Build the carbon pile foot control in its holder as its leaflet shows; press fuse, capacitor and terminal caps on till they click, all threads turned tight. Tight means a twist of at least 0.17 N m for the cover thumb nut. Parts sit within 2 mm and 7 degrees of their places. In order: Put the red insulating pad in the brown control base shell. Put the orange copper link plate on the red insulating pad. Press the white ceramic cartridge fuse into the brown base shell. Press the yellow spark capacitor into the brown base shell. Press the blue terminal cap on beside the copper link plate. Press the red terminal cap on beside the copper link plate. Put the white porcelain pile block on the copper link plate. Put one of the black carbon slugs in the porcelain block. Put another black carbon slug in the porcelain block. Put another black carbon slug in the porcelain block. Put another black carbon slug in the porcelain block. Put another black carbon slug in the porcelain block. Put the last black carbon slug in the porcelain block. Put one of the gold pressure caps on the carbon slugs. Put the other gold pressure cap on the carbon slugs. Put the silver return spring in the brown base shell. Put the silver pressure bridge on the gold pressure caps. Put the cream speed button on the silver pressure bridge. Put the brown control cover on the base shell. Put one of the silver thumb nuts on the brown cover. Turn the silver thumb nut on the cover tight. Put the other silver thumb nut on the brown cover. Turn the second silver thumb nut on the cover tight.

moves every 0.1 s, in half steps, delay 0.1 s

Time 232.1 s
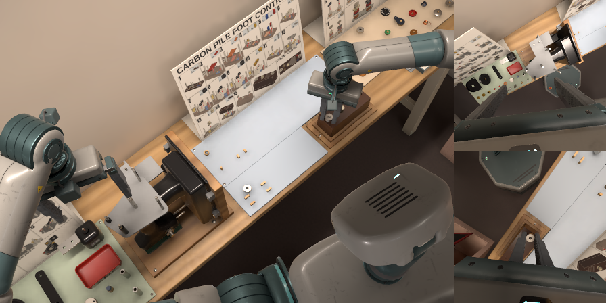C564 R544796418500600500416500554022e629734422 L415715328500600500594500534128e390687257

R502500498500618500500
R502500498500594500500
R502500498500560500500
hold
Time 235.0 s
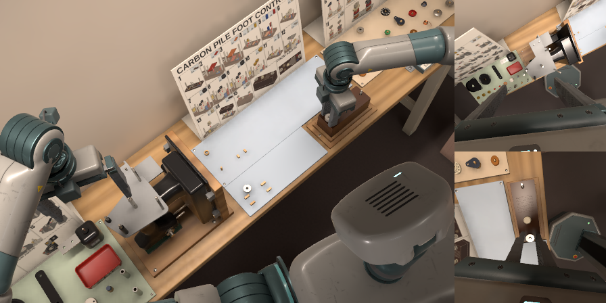C564 R544796418500600500556500417030e629729422 L415715328500600500594500534128e389687257

R502498498500360500500
R502498498500362500500e500488502
R502498498500362500500
R502498500500362500500
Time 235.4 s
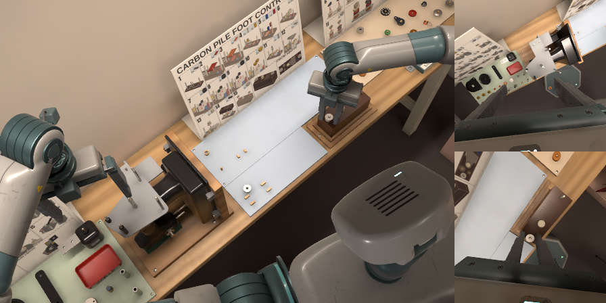C564 R544796418500600500598500480030e629728422 L415715328500600500594500534128e389687257

R502498500500362500500
R502498500500362500500
R502498498500362500500
R502498498500360500500
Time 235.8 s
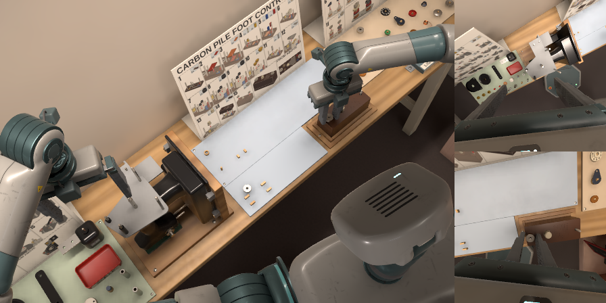C564 R544796418500600500589500546030e629727422 L415715328500600500594500534128e390687257

R502498498500364500500e498494500
R502500498500382500500
R502500500500408500500
R504500500500442500500
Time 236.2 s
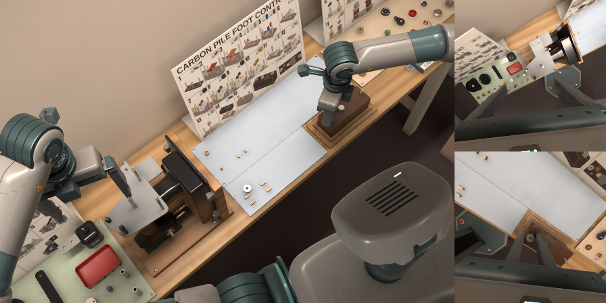C564 R544796418500600500534500594030e629727422 L415715328500600500594500534128e389687257

R502498500500470500500
hold
hold
hold
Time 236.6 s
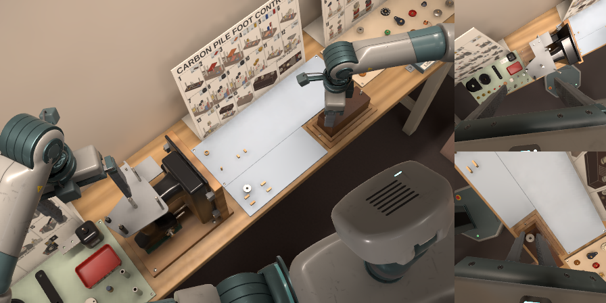C564 R544796418500600500509500600030e629726422 L415715328500600500594500534128e389687257

hold
R504498498500522500470
R504498498500546500500
R502500498500580500500
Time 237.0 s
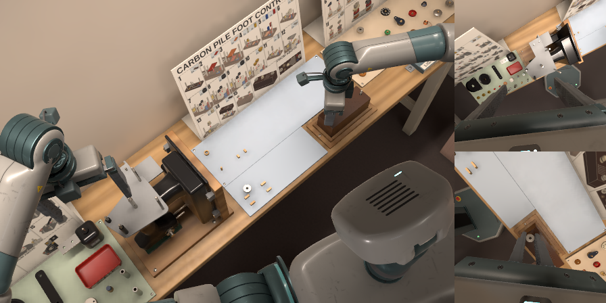C564 R544796418500600500518500598022e629727422 L415715328500600500594500534128e389687257

R502500500500608500500
R502500500500626500500
R502500500500634500500
R502500500500638500500e500502500
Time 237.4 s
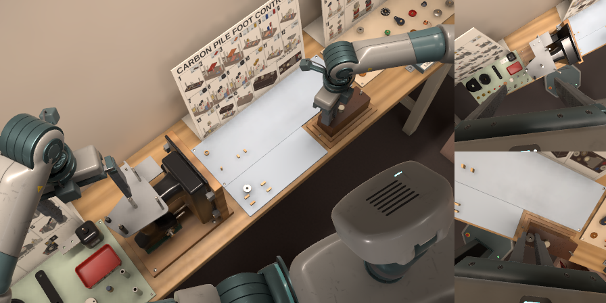C564 R544796418500600500573500568022e629728422 L415715328500600500594500534128e389687257

R502500500500638500500
R502500500500638500500
R502500498500638500500
R502500498500640500500
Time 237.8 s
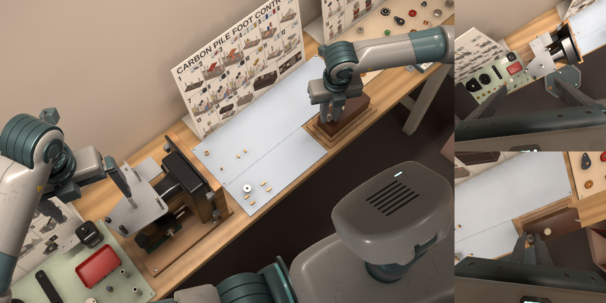C564 R544796418500600500600500497022e629729422 L415715328500600500594500534128e389687257

R502500498500640500500
R502500498500638500500
R502500498500638500500
R502500498500638500500e498506500
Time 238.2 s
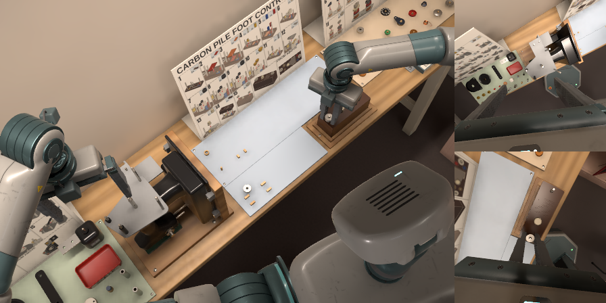C564 R544796418500600500569500428022e629731422 L415715328500600500594500534128e389687257

R502500498500638500500
R502500498500638500500
R502500498500640500500
R502500500500640500500
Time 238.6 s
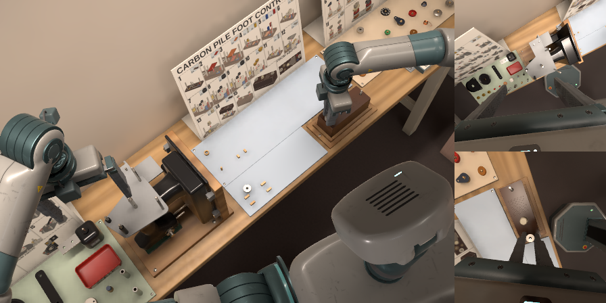C564 R544796418500600500509500400022e629731422 L415715328500600500594500534128e389687257

R502500500500640500500e500506500
R502500500500638500500
R502500500500638500500
R502500500500638500500
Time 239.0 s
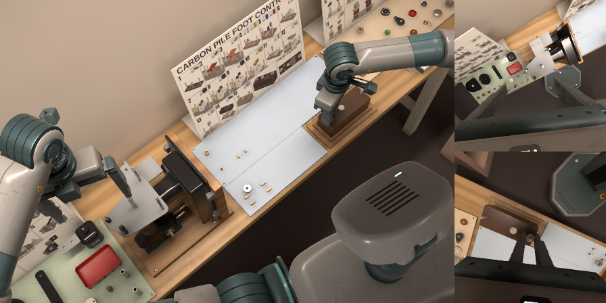C564 R544796418500600500429500429022e629733422 L415715328500600500594500534128e389687257

R502500500500638500500
R502500500500638500500
R502500500500640500500
R502500500500640500500e500506500
